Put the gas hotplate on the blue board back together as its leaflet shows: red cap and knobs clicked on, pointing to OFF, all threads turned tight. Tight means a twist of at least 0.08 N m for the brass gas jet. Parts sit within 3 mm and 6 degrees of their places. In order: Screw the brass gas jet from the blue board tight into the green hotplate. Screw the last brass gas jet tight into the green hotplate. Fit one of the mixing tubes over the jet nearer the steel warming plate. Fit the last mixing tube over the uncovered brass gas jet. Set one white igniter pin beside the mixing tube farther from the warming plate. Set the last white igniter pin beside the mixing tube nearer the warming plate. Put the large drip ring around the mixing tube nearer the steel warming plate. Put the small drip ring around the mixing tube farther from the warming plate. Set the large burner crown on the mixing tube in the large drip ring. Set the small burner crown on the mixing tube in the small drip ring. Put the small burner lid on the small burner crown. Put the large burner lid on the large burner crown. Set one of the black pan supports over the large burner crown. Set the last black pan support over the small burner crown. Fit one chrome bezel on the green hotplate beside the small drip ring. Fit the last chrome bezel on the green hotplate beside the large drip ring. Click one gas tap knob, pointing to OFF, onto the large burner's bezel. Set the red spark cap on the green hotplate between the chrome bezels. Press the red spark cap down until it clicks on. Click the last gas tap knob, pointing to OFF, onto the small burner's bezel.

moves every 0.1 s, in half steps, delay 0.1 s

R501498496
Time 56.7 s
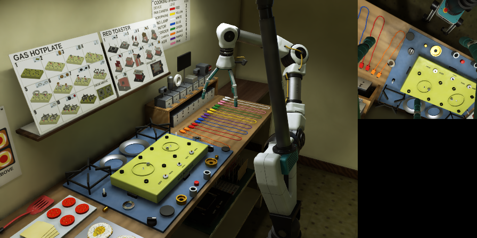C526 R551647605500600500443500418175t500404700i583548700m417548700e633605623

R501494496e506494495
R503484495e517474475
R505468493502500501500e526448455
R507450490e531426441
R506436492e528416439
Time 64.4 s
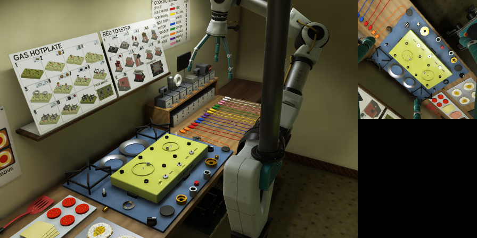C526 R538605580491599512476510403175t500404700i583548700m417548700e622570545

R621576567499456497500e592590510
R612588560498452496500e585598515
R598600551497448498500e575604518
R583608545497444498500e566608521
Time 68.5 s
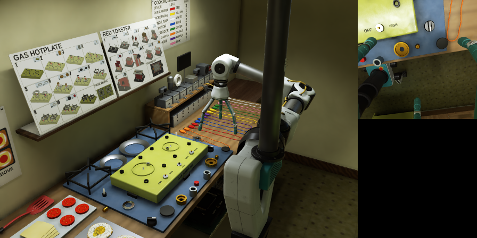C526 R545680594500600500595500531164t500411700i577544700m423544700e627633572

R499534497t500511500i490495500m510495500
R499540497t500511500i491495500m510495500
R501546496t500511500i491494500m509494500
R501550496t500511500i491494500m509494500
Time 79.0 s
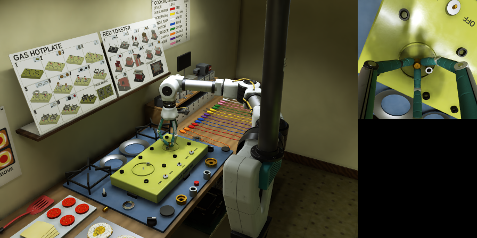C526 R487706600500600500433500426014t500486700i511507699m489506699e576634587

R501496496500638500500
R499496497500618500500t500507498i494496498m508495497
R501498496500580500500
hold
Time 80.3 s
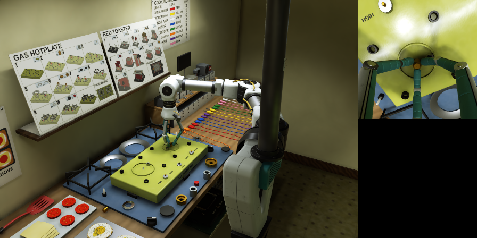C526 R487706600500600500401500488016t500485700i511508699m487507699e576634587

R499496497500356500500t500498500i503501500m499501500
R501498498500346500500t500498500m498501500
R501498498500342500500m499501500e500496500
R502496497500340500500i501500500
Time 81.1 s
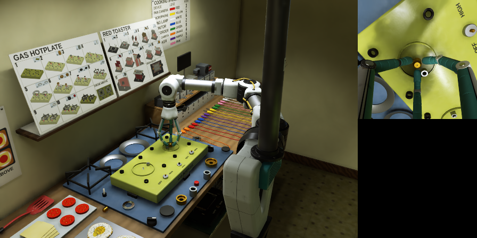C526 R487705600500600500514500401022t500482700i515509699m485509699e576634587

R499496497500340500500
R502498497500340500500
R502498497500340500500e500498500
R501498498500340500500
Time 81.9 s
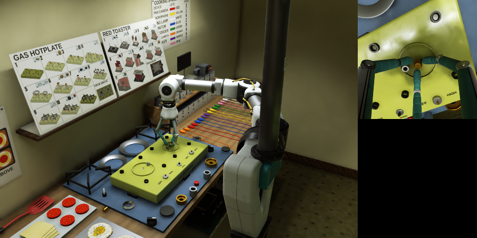C526 R487705600500600500596500527023t500482700i515509699m484509699e575634587

R502498497500340500500
R501498498500340500500e500498500
R499496497500340500500
R499496497500340500500
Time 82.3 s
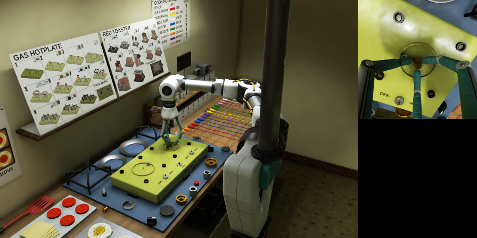C526 R487705600500600500543500590023t500482699i515509699m484509699e575634587

R501496496500340500500
R502498497498340499500
R501500498498340499500
R499502497500346500500t500503500i498499500m502499500e497500501
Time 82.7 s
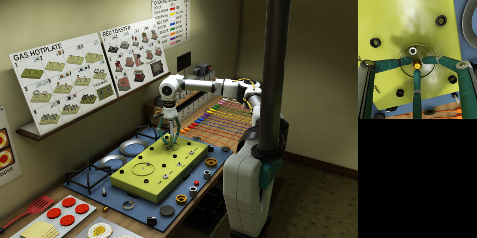C526 R487705600500600500471500596023t500482699i515509699m484509699e576634587

R499500497500374500500t500505500i496497500m504498500
R501498496500412500500t500505500m504498500
R502498497500470500500t500501500i496498500m504498500
R501498498500522500500i496498500m500501500
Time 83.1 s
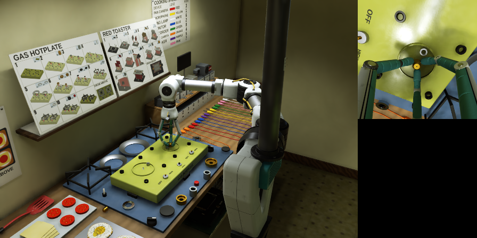C526 R487706600500600500413500550016t500486700i512507699m487507700e575634587

R499498497500576500500t500503499i498498499m503499499
R499498497500614500500t500508498i493496497m509496497
R501498496500640500500t500507498i494498497m507495497
R502498497500650500500e504498501
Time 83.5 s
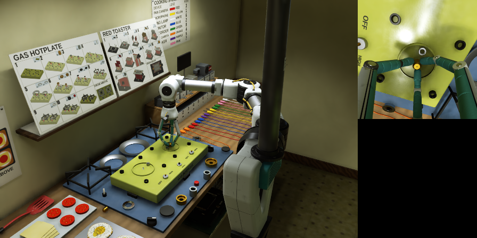C526 R487706600500600500437500578014t500487700i511505699m488508700e575635587

R502496497500654500500t500505498
R501496498502654501500m505494498
R499496497500656500500i492498498m505493498
R501496496500656500500
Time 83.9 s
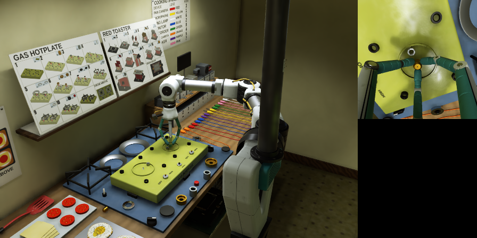C526 R487706600500600500513500599014t500487699i512506699m488508699e576634587

R501496496500656500500
R501496496501656498500t500504499i493498498m506495498
R501496496501656498500i492498498e498498499
R501496496500656500500t500505499i491497497m507494497
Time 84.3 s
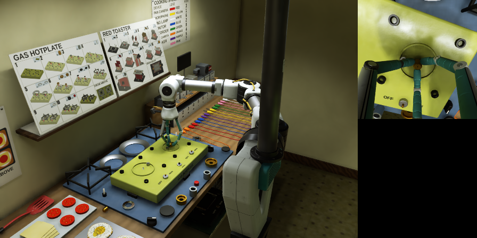C526 R487706600500600500582500557014t500487699i512506699m488507699e575635587

R501496496502656501500t500506498i490497496m507494497
R501496496502654501500i489496496m508493497
R501496496500654500500
R501496496500654500500i490497497e497498501
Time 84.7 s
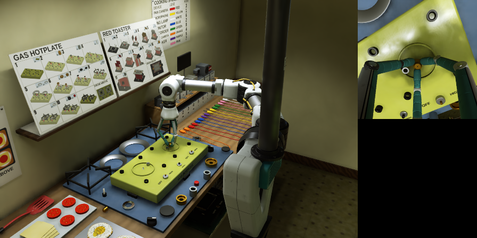C526 R487706600500600500598500478013t500488699i512506699m488507699e576634587

R501496496500656500500
R499496494500656500500
R499496494500656500500
R499496494500656500500
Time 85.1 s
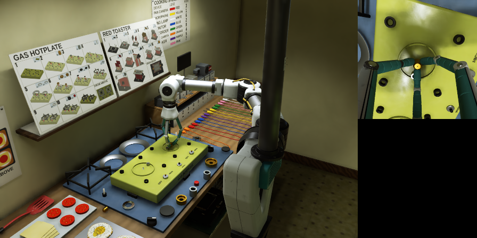C526 R487706600500600500550500413013t500487699i512506699m488506699e576634587

R499496494500656500500
R499496494500656500500e497498501
R499496494500656500500
R498496496500656500500i489498497m508496497
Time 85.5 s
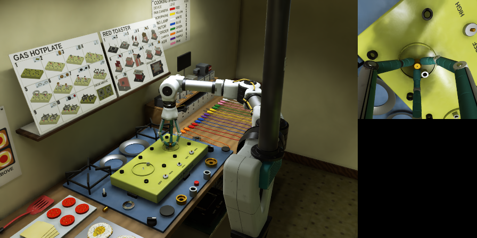C526 R487706600500600500480500402013t500487699i511506699m488506699e576635587

R498496496500654500500
R498496496500652500500
R498496496500638500500
R498496496500618500500
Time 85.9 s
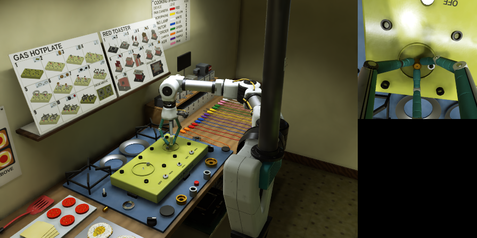C526 R487706600500600500410500457013t500487699i511506699m488506699e576635587

R499496497500580500500
hold
hold
hold
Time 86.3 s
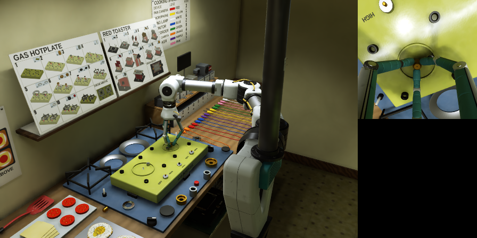C526 R487706600500600500400500499013t500487699i511506699m487506699e575635587

hold
Rt500504499i493499498m506497498
R499494497502496501500i494499498m505498498
R499492497502478501500t500501500i498500500m502499500e497494501
R498490496502452501500t500499500i501500500m499500500e497492501
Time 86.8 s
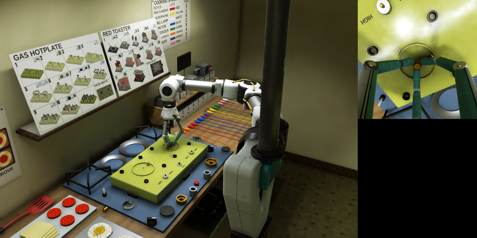C526 R487706600500600500400500499014t500487699i511506699m487506699e576635587

R499490497500414500500i501501500m499501500
R499494497500380500500t500499499i501501499m498501499
R499496497500358500500t500499500i502501500m498502500
R499496497500346500500t500498500i502501500
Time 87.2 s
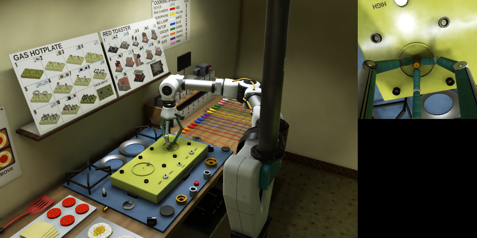C526 R487705600500600500411500455018t500484699i513507699m485507699e575634587

R501496496501342498500
R502496497501340498500i501501500e500498500
R502498497500340500500i501501500
R501498498500340500500i501501500m500501500
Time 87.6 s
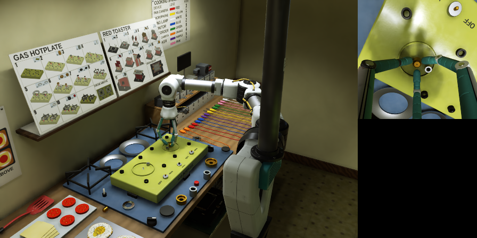C526 R487705600500600500473500404022t500482700i514508699m484508700e575634587

R501498498500342500500
R499498497500342500500
R501496496500340500500
R501496496500340500500e500498500
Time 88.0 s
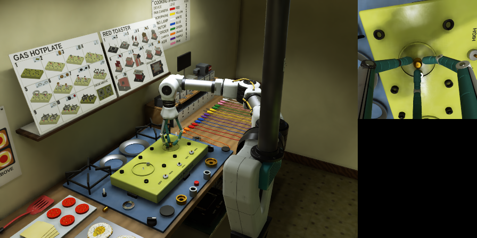C526 R487705600500600500545500411023t500482700i515509699m484509700e575634587

R502496497500340500500
R501498498500340500500
R499498497500340500500
R499498497500340500500
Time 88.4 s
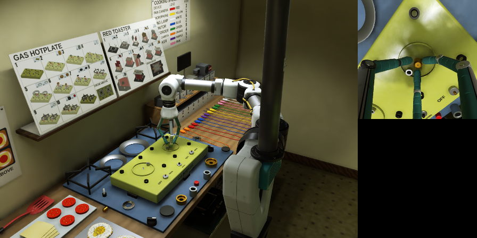C526 R487705600500600500599500486023t500482700i515509699m484509700e575634587

R499496497500342500500
R502496497500342500500e500498500
R502496497500342500500
R502498497500340500500
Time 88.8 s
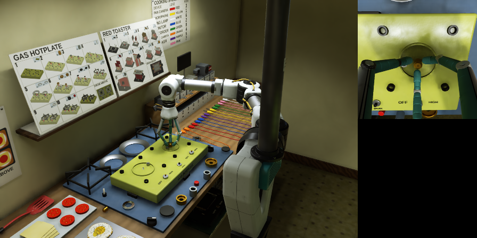C526 R487705600500600500576499565023t500482700i515509699m484509700e575634587

R501498496500340500500
R499498497500340500500
R499498497500340500500
R501498498500340500500e497498501
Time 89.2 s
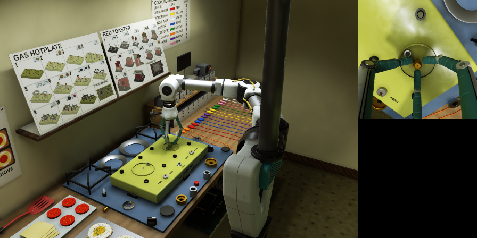C526 R487705600500600500512500599023t500482700i515509699m484509700e575634587

R501498498500340500500
R501500498500346500500t500503500i498499500m503499500
R501500496500374500500t500505500i496497500m505498500
R501500496500414500500t500505500m504497500
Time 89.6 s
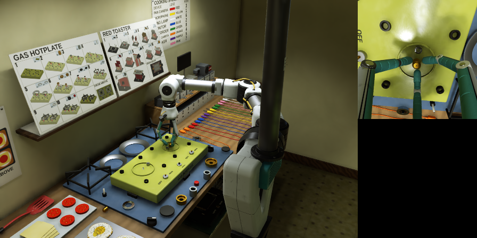C526 R487705600500600500427500568020t500484700i514508699m486508700e576634587

R501498496500470500500t500501500i496498500m504497500
R499498497500522500500t500500499i496498500m500500499
R501498498500576500500i499500500m501500499
R501498498500616500500t500506498i495497498m507496497
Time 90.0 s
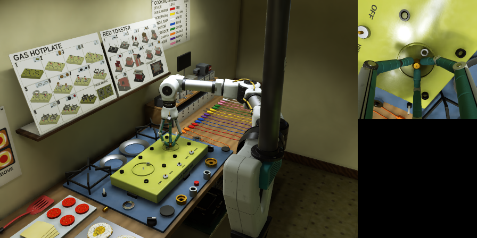C526 R487706600500600500416500555016t500485700i511506700m487507700e576634587

R502498497500640500500t500507499m508495498e497498501
R501496496500650500500i494497498m507494498
R501496496500654500500m506493498
R501498496500654500500i493497497
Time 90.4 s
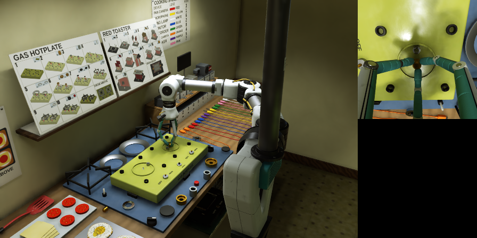C526 R487706600500600500473500596014t500486700i511506700m488508700e576634587

R501498496500654500500
R501498496500656500500e497498501
R501496496500656500500t500505498i492497497m507491497
R501496496500656500500t500506498i491496497
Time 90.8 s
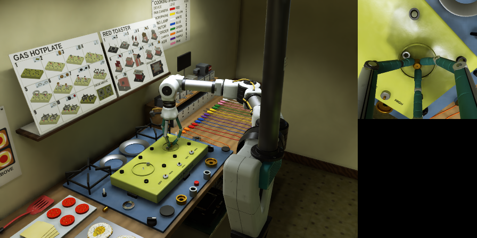C526 R487706600500600500552500585014t500487700i511506699m488508700e575634587

R501496496500656500500i490495496m508490496
R501496496500656500500
R499496494500656500500
R499496494500654500500i490496497
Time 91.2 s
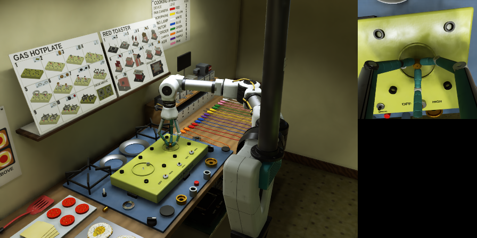C526 R487706600500600500598500519013t500487699i511506699m488508700e575634587

R499496494502654501500e497498501
R499496494502654501500
R499496494502656501500
R498496496500656500500
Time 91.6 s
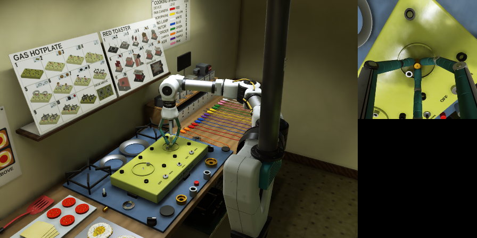C526 R487706600500600500586500449013t500487699i511506700m489508700e576634587

R498496496500656500500
R496496495500656500500e500498500
R498496496500656500500t500507498i490496496m507490497
R498496496502656501500
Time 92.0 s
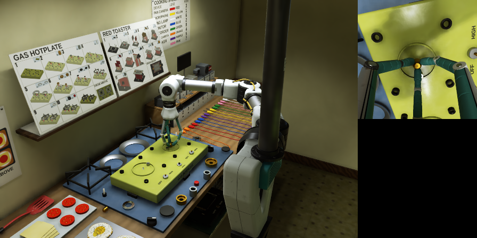C526 R488706600500600500511500401013t500487699i511506700m489507699e575634587

R497496498502656501500
R497496498502654501500
R497496498500654500500
R497496498499652502500e500498500
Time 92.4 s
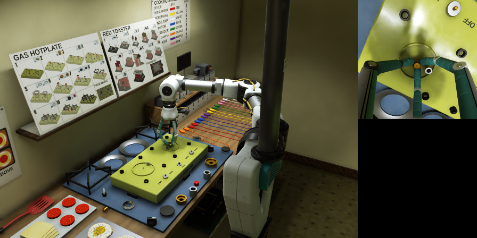C526 R487706600500600500442501419013t500487700i511506699m488507700e575634587

R498496499500638500500
R498496499502618501500
R499496497502580501500
hold
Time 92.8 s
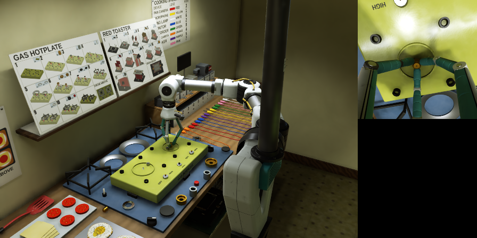C526 R487706600501600500401501487013t500486700i510506699m488506700e575634587

R501496498
Rt500506498i492498498m506492497
R501496498500502500500t500505498i494498498m505494497
Rt500506498i493498498m506493497
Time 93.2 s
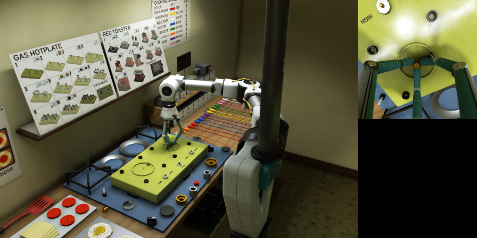C526 R487706600500600500400500499013t500486700i510506699m488506700e575634587

Ri494498498
R501496498500496500500t500505499i495498498m504495498
R501494498500478500500t500501499i498499499m501498499
R501492498500452500500t500499500i501500500m499500500
R501492498500414500500t500499500i501501500m499501500
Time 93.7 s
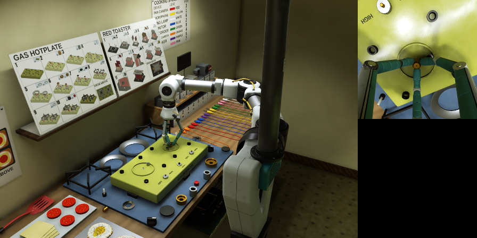C526 R487706600500600500400500497014t500486700i510506699m487506700e575634587

R499494497500380500500t500498500i501501500m498501500
R499496497500358500500t500498500i502501500m498502500
R499498497500346500500t500498500m498501500e500498500
R499498497500342500500i502501500m498501500
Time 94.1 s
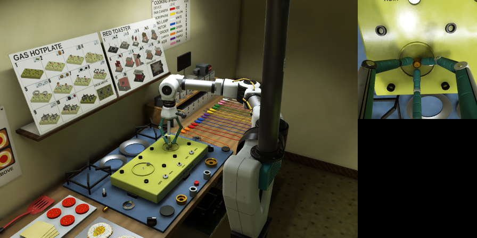C526 R487705600500600500421500439020t500483700i513508700m485508700e575634587

R501496496500340500500i502501500m499501500
R501496496500340500500m500501500
R502496497500340500500
R502498497500340500500
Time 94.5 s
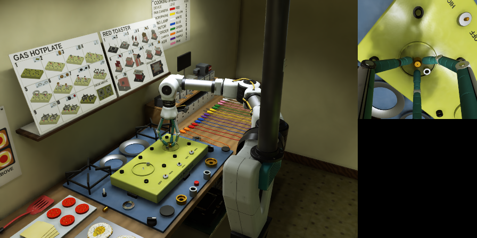C526 R487705600500600500483500401023t500482700i515509700m484509700e575634587

R502498497500340500500e500498500
R501498496500342500500
R499496497500342500500
R499496497500342500500
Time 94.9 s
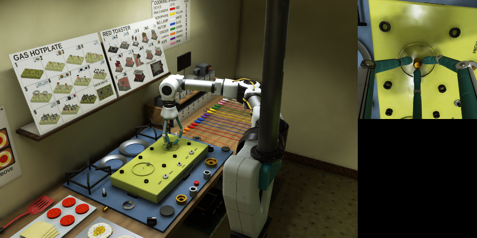C526 R487705600500600500571500429023t500482700i515509700m484509700e575634587

R499496497500340500500
R499498497500340500500
R501496496500340500500
R502498497500340500500e500498500
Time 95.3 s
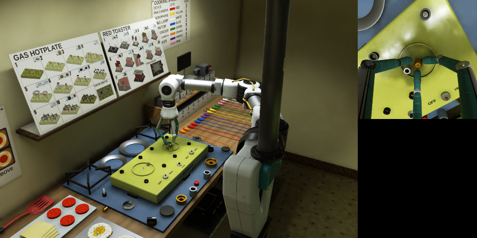C526 R487705600501600500600499507023t500482700i515509700m484509700e575634587

R502496497499340502500
R501498498499340502500
R501498498500340500500
R499498497500340500500
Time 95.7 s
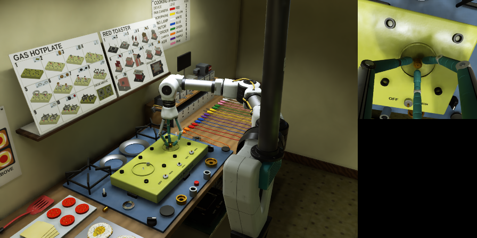C526 R487705600500600500569500572023t500482700i515509700m484509700e575634587

R499496497500342500500
R501496496500342500500e497498501
R502496497500342500500
R502500497500340500500
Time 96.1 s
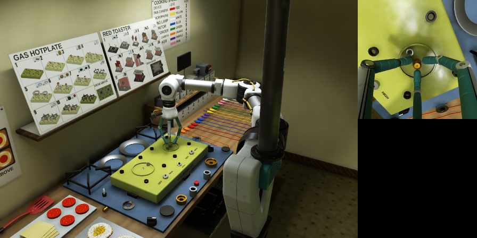C526 R487705600500600500481500598023t500482700i515509700m484509700e575634587

R502500497500346500500t500503500i498498500m503498500
R499500497500374500500t500505500i496497500m505497500
R499500497500412500500t500505500i496497500m505497500
R499498497500470500500t500501500i495497500m505497500
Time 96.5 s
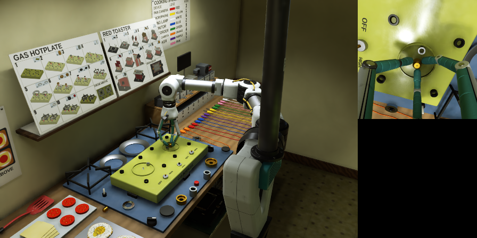C526 R487705600500600500418500557016t500485700i512507700m487507700e575634587

R499498497500522500500i495497500m501500500
R499498497500576500500t500505498i496498498m506498497e500498500
R501498496500614500500t500510497i492495496m511495495
R502498497500640500500t500507498i495497497m508495497
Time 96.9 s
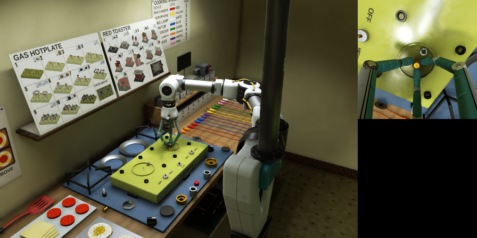C526 R487705600500600500420500560015t500485700i511506700m488507700e575635587

R501498496500650500500i494499498m506494498
R499496497500654500500m506493498
R499496497500654500500i493498498e497498501
R499496497500656500500
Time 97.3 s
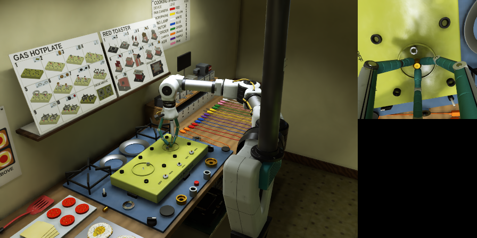C526 R487706600500600500483500599014t500487699i511506699m488508700e575635587

R501498496502656501500
R501496496502656501500m507492497
R501496496500656500500
R501496496500656500500i492497497
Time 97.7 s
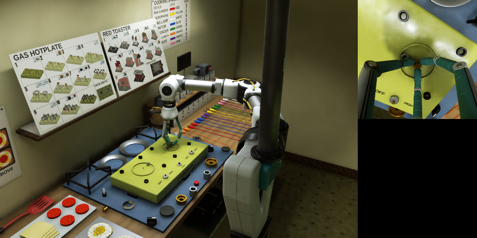C526 R487706600500600500569500573014t500487699i511506700m488508700e576634587

R501498496500656500500t500506498i491497497m508491496e500498500
R501498496500654500500i490496496m509490496
R499496494500654500500m508490496
R499496494500656500500
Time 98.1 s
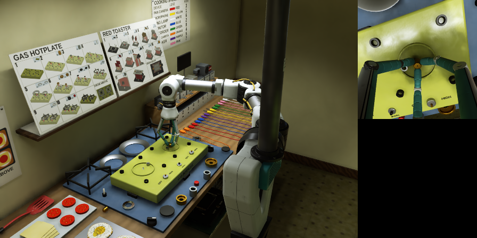C526 R487706600500600500600500509013t500487699i511507699m489507700e576634587

R498496496500656500500t500507498
R498496496500656500500
R498496496500656500500e500498500
R498496496500656500500
